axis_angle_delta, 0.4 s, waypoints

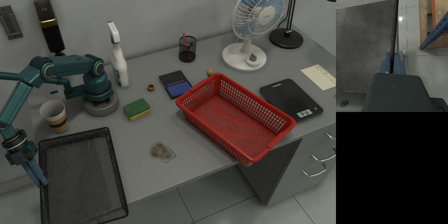R 299 -272 37, 49 17 -85, -9 -96 -25, 8. Camera 911 -86 913, -62 26 -74, 39 92 -1

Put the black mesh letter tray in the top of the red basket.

position: 1.5 1.4 10.9; rotation: 0.99 -0.07 0.14 6.2; gripper: 0.0
